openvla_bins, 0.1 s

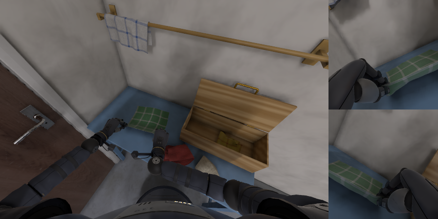R -38 141 727, -6 5 100, 22 -97 6, 0, tips 14 40 125, 20 52 126, 3 51 126, -12 47 121, -28 49 109. L -242 99 760, 34 14 93, -21 97 -7, 0, tips 16 -45 124, 22 -55 127, 4 -47 126, -13 -47 122, -28 -49 109. Base. Head 0 52. Camera 720, 0 -61 -79

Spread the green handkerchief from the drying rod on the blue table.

127 136 129 128 128 128 0 128 128 128 128 128 128 128 128 128 128 128 128 128 128 128 126 136 129 128 128 128 0 128 128 128 128 128 128 128 128 128 128 128 128 128 128 128 128 128 128 128 128
